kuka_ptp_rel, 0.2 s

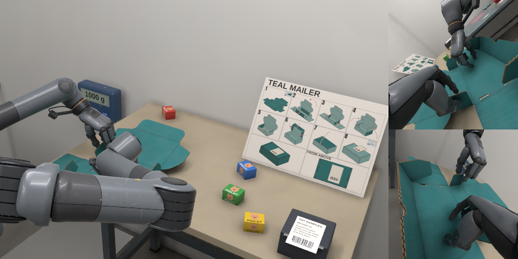R joints 55 60 -75 114 47 -45 38, 555 -76 18, -1 -1 -100, 77 64 -1, 20, tips 16 19 123, 25 67 123, 6 44 74, -13 41 66. L joints 45 28 -25 79 80 -75 -54, 643 65 65, 9 -17 -98, -9 98 -18, 7, tips 17 -28 123, 25 -60 125, 6 -44 75, -13 -40 67. Torso joints 623. Base. Camera -275 -765 801, 78 41 -48, 49 -87 5

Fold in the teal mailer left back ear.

R: PTP_REL {A1 0.02, A2 -0.05, A3 -0.01, A4 -0.04, A5 0.00, A6 -0.03, A7 0.00}
R: GRIP(27.7)
R: SET_thumb({thumb_x 0.2, thumb_y -1.1, thumb_z 0.1})
R: SET_index({index_x 0.3, index_y 4.0, index_z 0.4})
L: PTP_REL {A1 -0.22, A2 0.31, A3 0.01, A4 0.07, A5 0.06, A6 -0.15, A7 -0.86}
L: GRIP(1.2)
L: SET_thumb({thumb_x 0.0, thumb_y -2.3, thumb_z 0.0})
L: SET_index({index_x -0.3, index_y 3.6, index_z -0.4})
